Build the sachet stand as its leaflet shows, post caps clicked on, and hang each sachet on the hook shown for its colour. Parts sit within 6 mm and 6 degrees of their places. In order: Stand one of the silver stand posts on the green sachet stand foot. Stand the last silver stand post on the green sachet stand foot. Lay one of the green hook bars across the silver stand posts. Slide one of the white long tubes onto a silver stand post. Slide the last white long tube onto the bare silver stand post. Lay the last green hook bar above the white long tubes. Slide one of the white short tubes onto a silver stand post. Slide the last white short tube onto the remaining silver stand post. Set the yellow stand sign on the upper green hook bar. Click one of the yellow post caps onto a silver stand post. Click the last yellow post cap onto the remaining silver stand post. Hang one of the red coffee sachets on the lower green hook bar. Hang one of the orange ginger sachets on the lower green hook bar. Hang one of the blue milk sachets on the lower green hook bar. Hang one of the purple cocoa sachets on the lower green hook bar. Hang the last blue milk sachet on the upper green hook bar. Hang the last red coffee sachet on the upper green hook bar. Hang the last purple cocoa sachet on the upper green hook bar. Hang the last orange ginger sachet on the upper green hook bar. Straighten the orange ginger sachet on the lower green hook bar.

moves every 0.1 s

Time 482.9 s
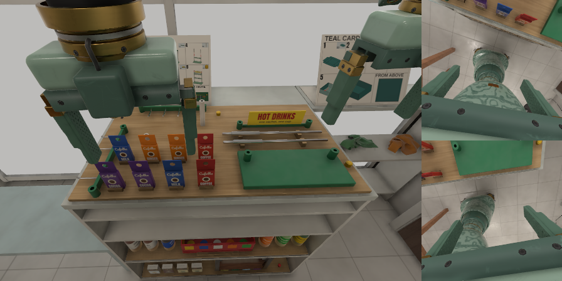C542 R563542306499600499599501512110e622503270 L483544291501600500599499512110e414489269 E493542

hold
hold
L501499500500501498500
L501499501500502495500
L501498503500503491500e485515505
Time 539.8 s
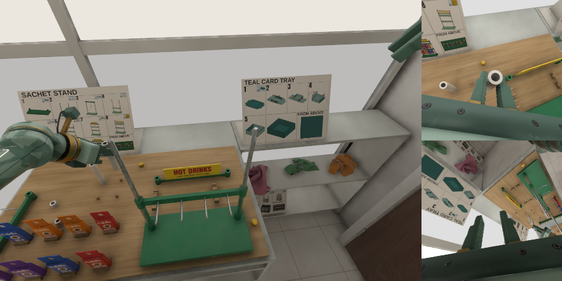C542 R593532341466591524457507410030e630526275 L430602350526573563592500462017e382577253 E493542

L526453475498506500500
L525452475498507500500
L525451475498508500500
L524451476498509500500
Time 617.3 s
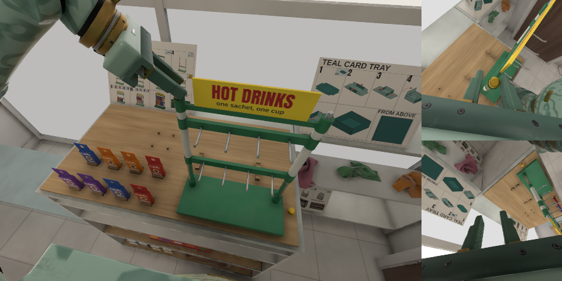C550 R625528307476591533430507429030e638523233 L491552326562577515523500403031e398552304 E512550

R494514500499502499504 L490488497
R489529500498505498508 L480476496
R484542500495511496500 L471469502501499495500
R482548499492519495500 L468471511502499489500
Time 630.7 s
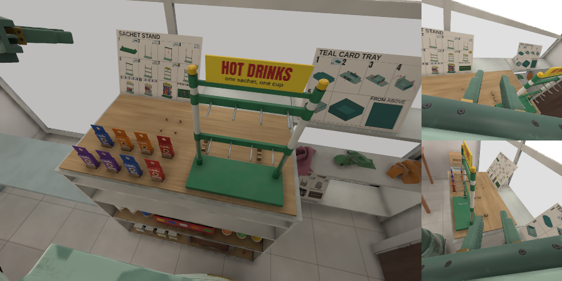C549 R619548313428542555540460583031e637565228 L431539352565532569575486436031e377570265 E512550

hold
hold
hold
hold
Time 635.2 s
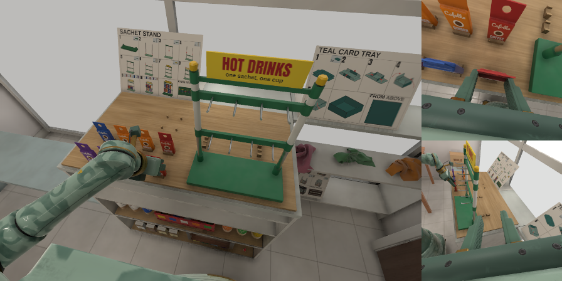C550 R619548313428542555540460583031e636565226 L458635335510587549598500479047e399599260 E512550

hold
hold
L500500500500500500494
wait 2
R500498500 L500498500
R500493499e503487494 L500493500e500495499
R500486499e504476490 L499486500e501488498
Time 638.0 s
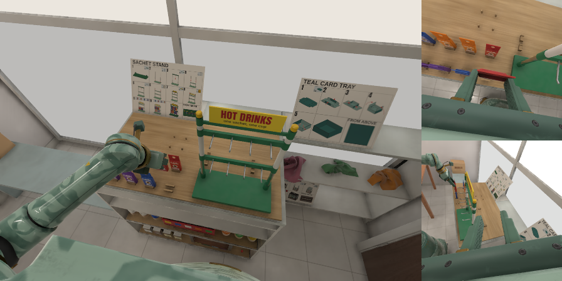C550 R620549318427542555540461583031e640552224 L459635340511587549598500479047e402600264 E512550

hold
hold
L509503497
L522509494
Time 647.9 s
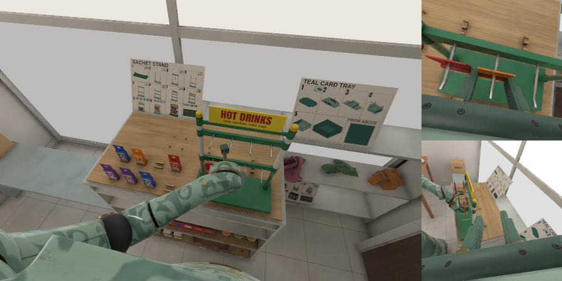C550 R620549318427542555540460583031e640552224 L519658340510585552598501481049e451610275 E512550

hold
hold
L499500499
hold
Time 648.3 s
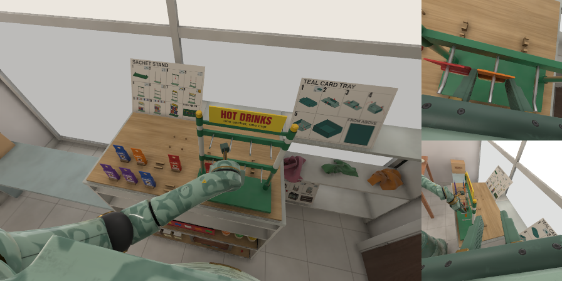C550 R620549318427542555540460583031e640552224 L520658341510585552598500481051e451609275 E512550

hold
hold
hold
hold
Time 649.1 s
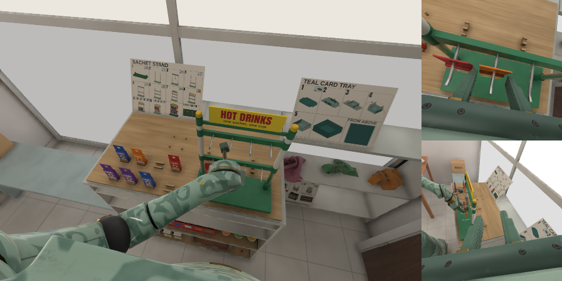C550 R620549318427542555540461583031e640552224 L519653337510585552598500480051e450610273 E512550

L485476481499501500513
L469488486497501501500
L454499491495501502500
L444508496494502502500
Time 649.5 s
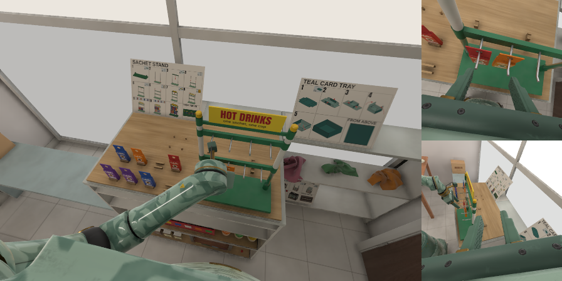C550 R620549318427542555540461583031e640552224 L507647331510587549598500478064e440612268 E512550

L440512500494502501500e449493496
L440514503495502501500e447488498
L440514505496501501500e449485497
L441513505497500501500e452483496
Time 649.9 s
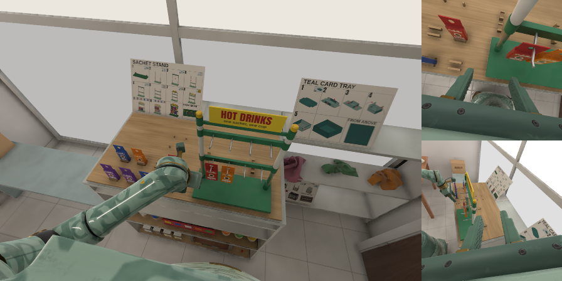C550 R620549318427542555540460583031e640552224 L483652332511590542597500476064e419608266 E512550

L441512506498500501500
L441512507
L441512508501499500500
L441512508504498499500
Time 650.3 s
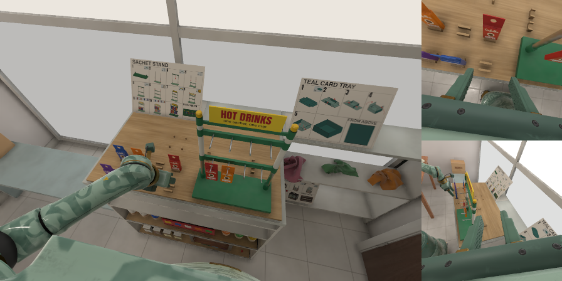C550 R620548318427542555540460583031e640552224 L458657335510590542597500477064e400599263 E512550

L444513507505498499500
L453511505505498499500
L464509504504498499500
L480505502
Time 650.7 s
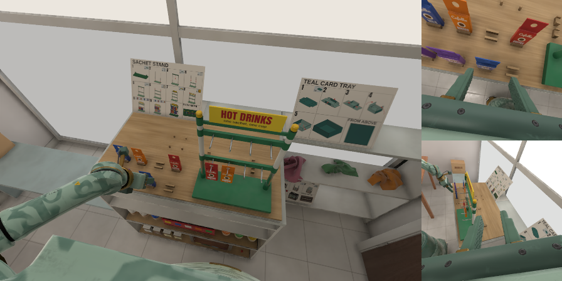C550 R620548318427542555540460583031e641552224 L438662338510587548598500480064e389590258 E512550

L493502500
L499500499501500500500
L500500500
hold
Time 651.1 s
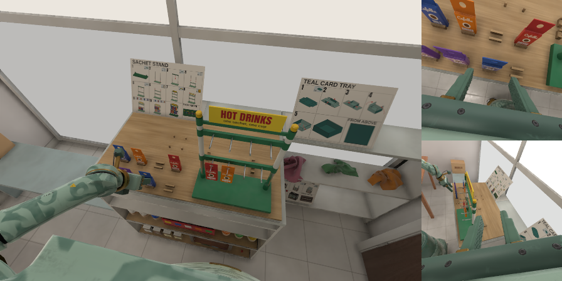C550 R620549318427542555540461583031e640552224 L436662338510587549598500480064e388590258 E512550

L500502501
L502511506
L504521512
L504524514500500501500
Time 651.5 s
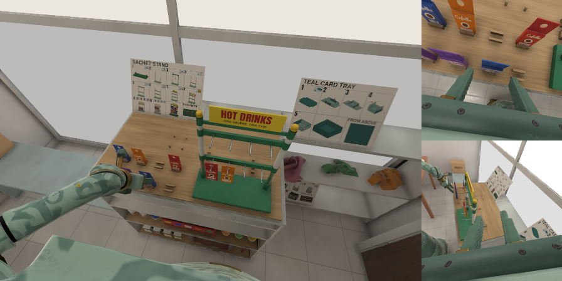C550 R620548318427542555540460583031e640552224 L437667341510587549598500480064e392593259 E512550

L503521513
L502516509
L501511506
L500505503
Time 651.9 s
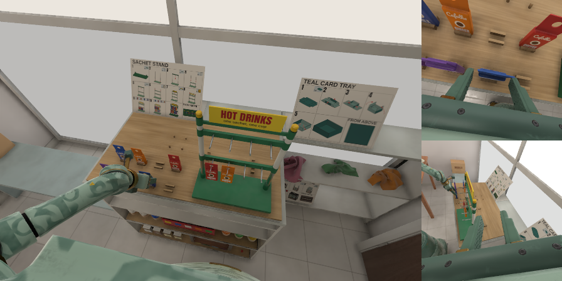C550 R620548318427542555540460583031e640551224 L438674345510587549598501480064e397597262 E512550

L500501501
hold
L500500499500500500478
hold
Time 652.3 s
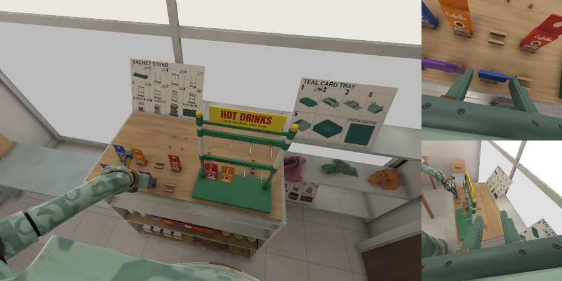C550 R620548318427542555540460583031e640552224 L438674345509587549598501480050e397597262 E512550

hold
hold
L500498500
L500489500500500500494
L502481499
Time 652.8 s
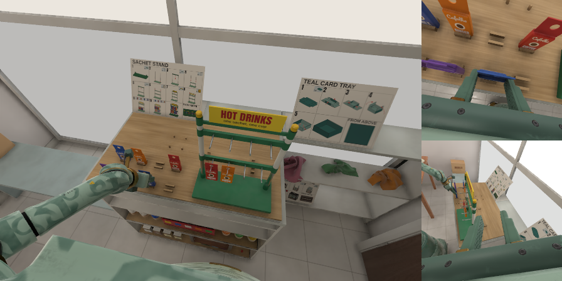C550 R620548318427542555540461583031e640552224 L438672345509587549598501480047e397596262 E512550

L510482496497500500500
L521487493494500501500
L537491488492500502500
L548493484490500502500
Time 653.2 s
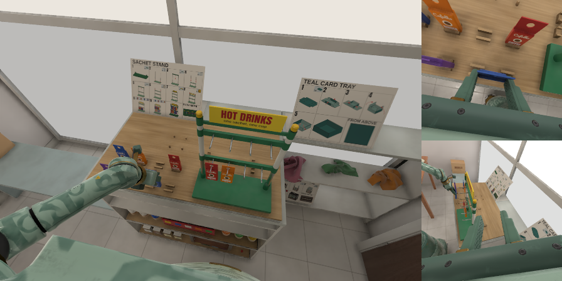C550 R620548318427542555540460583031e641552224 L449667341508591541598500480047e399597264 E512550

L554494482490500502500
L555493482490500502500
L555492482492501502500e539516512
L555491483493501501500e540514511
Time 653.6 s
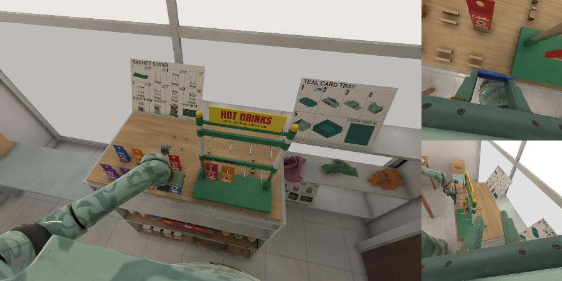C550 R620549318427542555540460583031e640552224 L472664334506595529598501479047e414605268 E512550

L555491483495500501500e543513508
L556491484497500501500
L556490485
L556490486501500499500
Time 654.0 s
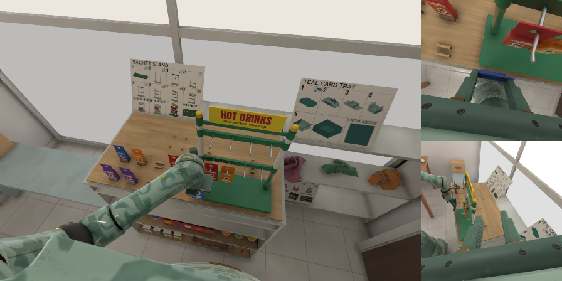C550 R620549318427542555540460583031e640552224 L495660327505597525598501478047e432610270 E512550

L556489488503500499500
L556489490506500498500e541502501
L556490492510499498500e537500501
L555491494513499497500e534498501
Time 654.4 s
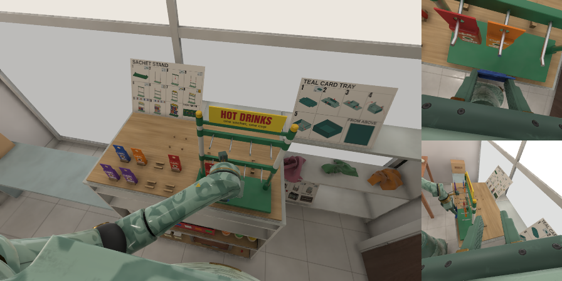C550 R620549318428542555540460583031e640551224 L519656323506593535598501479047e449611270 E512550

L547492497514500496500
L535494500513500496500
L519497500508500498500
hold
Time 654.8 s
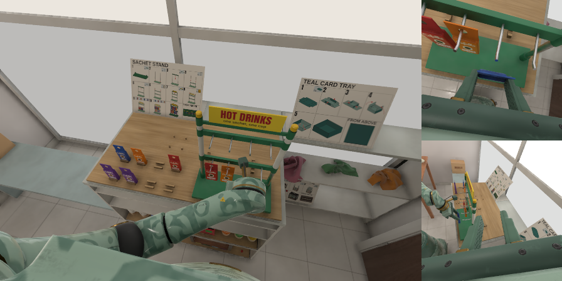C550 R620549318427542555540460583031e640552224 L531654323509587549598501480047e459610270 E512550

hold
hold
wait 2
L499501500
hold
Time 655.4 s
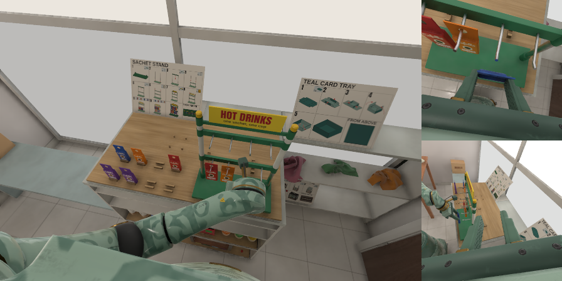C550 R620549318427542555540460583031e640552224 L531655323509587549598501480047e458610270 E512550

hold
hold
L502501509
L503502517501501499500
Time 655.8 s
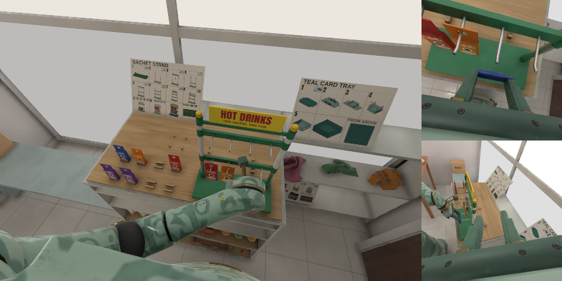C550 R620549318427542555540460583031e640552224 L532655326509587549598501480047e459610271 E512550

L504504520
L503505517
L504502517
L504501517
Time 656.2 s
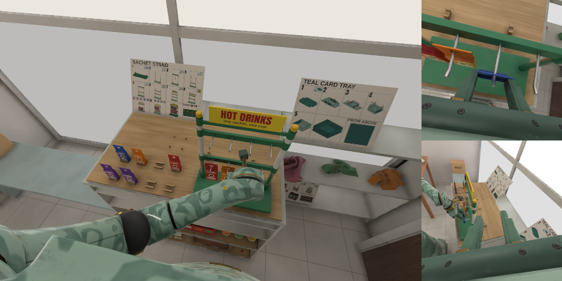C550 R620549318427542555540460583031e640552224 L533657333510587549598500479047e461608276 E512550

L503501515
L502502511500500500510
L501501506500500500504
L500500502e499498504
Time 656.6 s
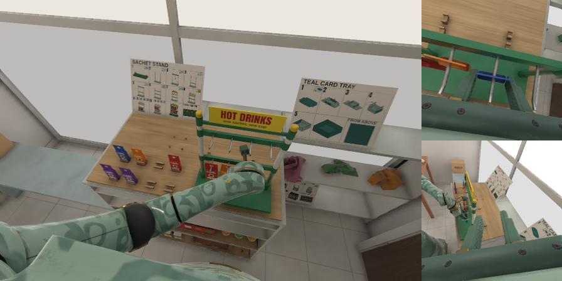C550 R620549318427542555540461583031e640552224 L534658337510587549598500479051e463606279 E512550

Le498499503
hold
hold
hold
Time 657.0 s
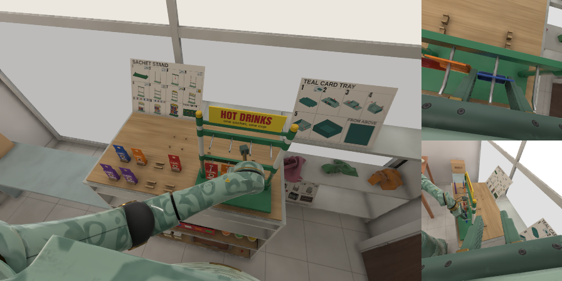C550 R620549318427542555540461583031e640552224 L534657337510587549598500479051e463605279 E512550

hold
hold
hold
hold
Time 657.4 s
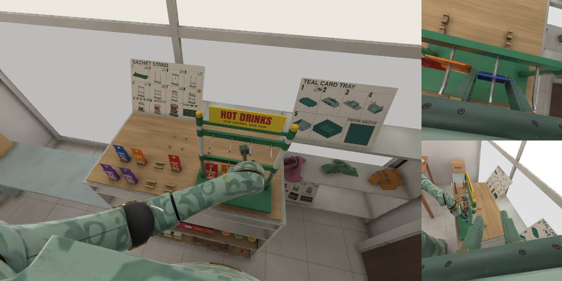C550 R620549318427542555540460583031e640552224 L534657337510587549598500479051e463605279 E512550

hold
hold
hold
hold
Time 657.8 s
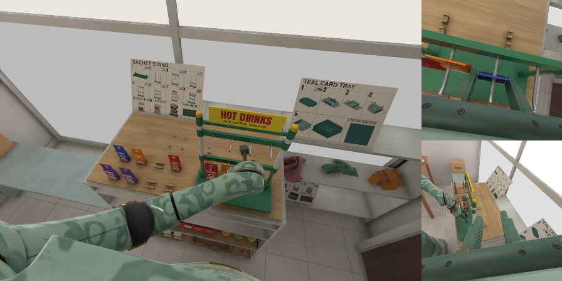C550 R620549318427542555540460583031e640552224 L534658337510587549598500479051e463605279 E512550

L498486492
L496473484
L491469481499500500500
L485474483497500501513
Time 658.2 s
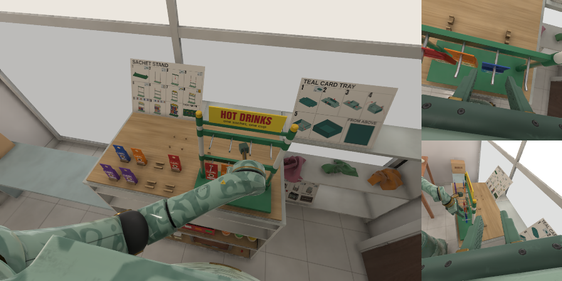C550 R620549318427542555540460583031e640552224 L532648331510587548598500479052e461608276 E512550

L470484487494500502500e482508489
L454493491490500502500e472508490
L443501496489500503500e465507491
L440505499489500503500e464504492
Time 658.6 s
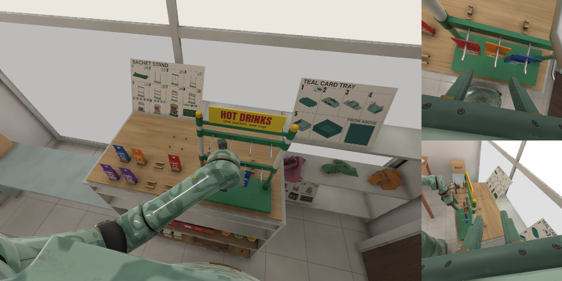C550 R620549318427542555540461583031e640552224 L513646328508593537598500478064e450611271 E512550

L439507501489500503500e463502494
L439507502490500503500e462500495
L439508504492500502500e460497496
L439508506493500502500e458494496
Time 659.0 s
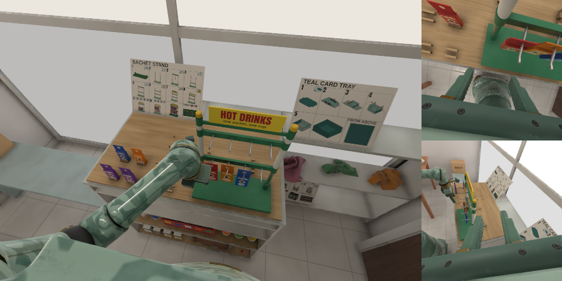C550 R620549318427542555540461583031e640552224 L488649329506597524598500478064e434611269 E512550

L439508506495500501500
L441508507497500501500
L441508508
L441508509
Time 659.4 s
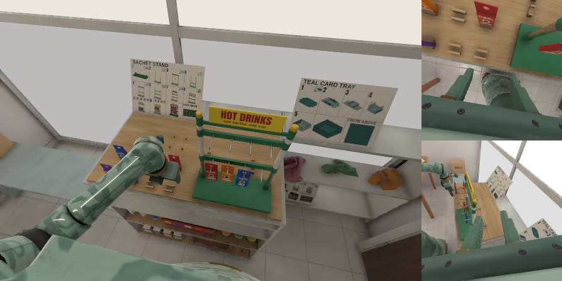C550 R620549318427542555540460583031e640552224 L464652333505598521597500478064e416607266 E512550

L441508510503499500500
L442509510506499499500
L442510510508500498500
L443510511510500498500e468482477
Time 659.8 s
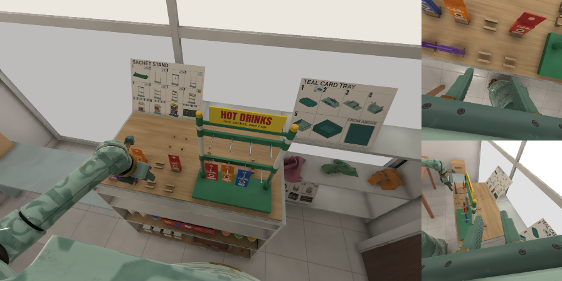C550 R620549318427542555540460583031e640552224 L439656337507595529598499478064e400599260 E512550

L444512512513500497500e474484475
L446514511514500497500e479486475
L454513509513499498500
L465510507511499498500
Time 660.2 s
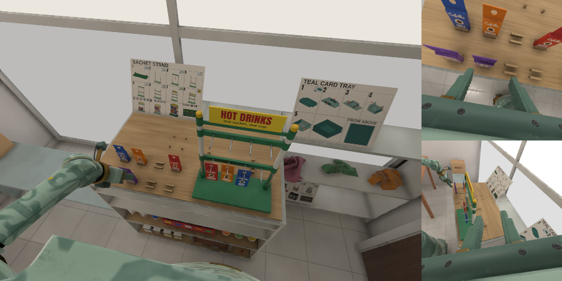C550 R620549318427542555540460583031e641552224 L419661342510588546598499479064e391593251 E512550

L481505504507499499500
hold
L500500500501500500500
hold
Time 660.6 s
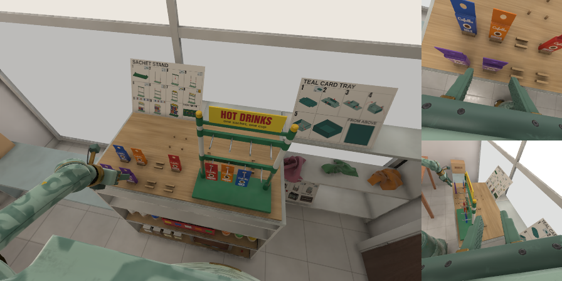C550 R620549318427542555540460583031e640552224 L415662342511586550598500479064e389592249 E512550

hold
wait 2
L502500500
hold
hold
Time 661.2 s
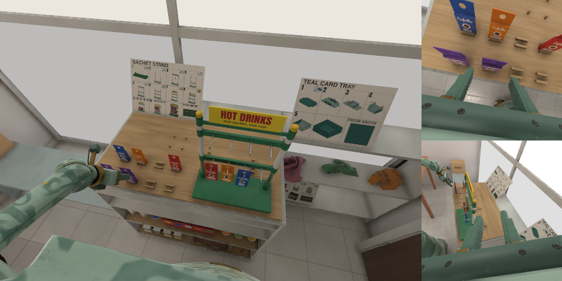C550 R620549318427542555540460583031e640552224 L416662342511586550598500479064e390592249 E512550

hold
L502511506
L503522512
L503526514500499500500
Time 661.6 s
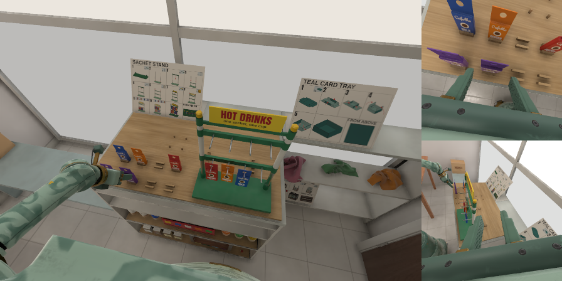C550 R620549318427542555540460583031e640552224 L417667345511586550598499479064e392595252 E512550

L502522513
L502516509
L502510506
L501505503
